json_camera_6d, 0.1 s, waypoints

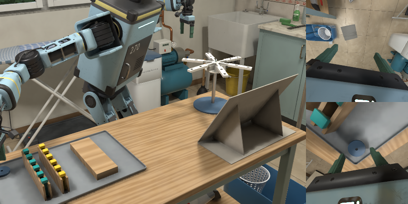R -561 226 1242, 0 91 42, 7 41 -91, 76. L 216 -438 2194, 1 91 42, -41 -38 83, 110. Base. Camera 770, 0 -91 -42
{"right": {"position": [-0.561, 0.226, 1.242], "rotation": [0.998, -0.030, 0.061, 0.068, 0.415, -0.907], "gripper": 0.076}, "left": {"position": [0.216, -0.438, 2.194], "rotation": [-0.911, 0.179, -0.371, -0.412, -0.383, 0.827], "gripper": 0.110}, "base": [0.000, 0.000, 0.000]}

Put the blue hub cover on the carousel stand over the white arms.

{"right": {"position": [-0.559, 0.230, 1.244], "rotation": [0.998, -0.032, 0.061, 0.068, 0.420, -0.905], "gripper": 0.076}, "left": {"position": [0.216, -0.438, 2.194], "rotation": [-0.911, 0.179, -0.372, -0.412, -0.383, 0.826], "gripper": 0.110}, "base": [0.000, 0.000, 0.001]}
